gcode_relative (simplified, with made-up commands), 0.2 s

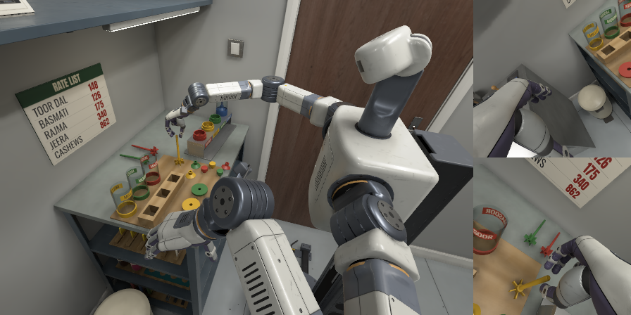R 702 -251 1023, 0 0 -100, 100 0 0, 23, tips 15 28 124, 24 66 125, 6 66 125, -10 40 66, -22 39 60. L 400 310 1142, 0 0 -100, -100 0 0, 96, tips 15 12 123, 21 -106 124, 4 -106 125, -13 -107 122, -28 -104 102. Base. Camera 265 548 1589, 15 -78 -61, -97 -25 7

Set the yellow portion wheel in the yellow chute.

T1 G91 G1 X0.5 Y-0.1 Z-9.6 A0.0 B0.0 C0.0 S13.8
